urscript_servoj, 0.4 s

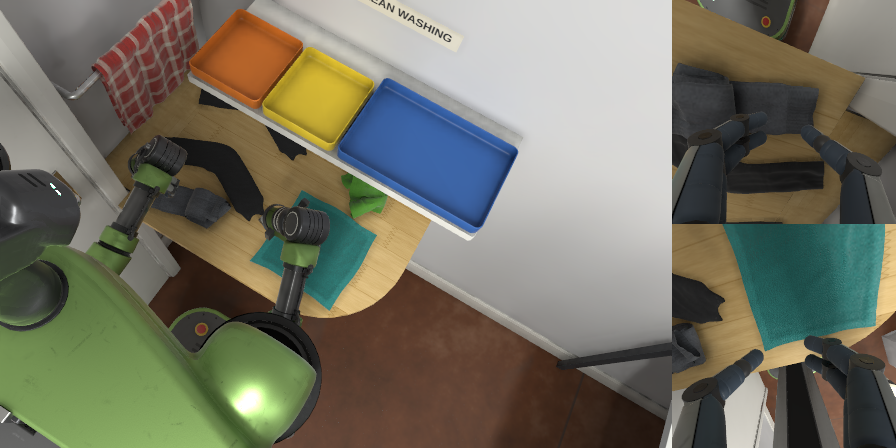R joints -18 -6 122 35 -94 128, 401 -48 149, 0 0 -100, -17 -99 0, 45, tips 0 -31 146, 12 30 147, -12 30 147. L joints 6 -11 115 -41 -105 -91, 373 323 73, 3 0 -100, -27 96 0, 36, tips 0 27 146, 12 -26 147, -12 -26 146. Torso joints 687. Base. Camera 67 -257 1284, 36 9 -93, 50 -86 11
servoj([-0.3222, -0.0973, 2.1338, 0.6064, -1.6418, 2.2305]) # right
rq_move(165) # right
set_thumb([0.000, -0.031, 0.146]) # right
set_index([0.012, 0.030, 0.147]) # right
set_middle([-0.012, 0.030, 0.147]) # right
servoj([0.1067, -0.1951, 2.0005, -0.7162, -1.8307, -1.5802]) # left
rq_move(181) # left
set_thumb([0.000, 0.027, 0.146]) # left
set_index([0.012, -0.026, 0.147]) # left
set_middle([-0.012, -0.026, 0.146]) # left
set_torso([0.687])
set_base([0.000, 0.000, 0.0000])

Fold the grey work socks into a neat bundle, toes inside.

rq_move(164) # right
set_thumb([0.000, -0.032, 0.146]) # right
set_middle([-0.012, 0.031, 0.147]) # right
servoj([0.1396, -0.1929, 1.9464, -0.7059, -1.7867, -1.5721]) # left
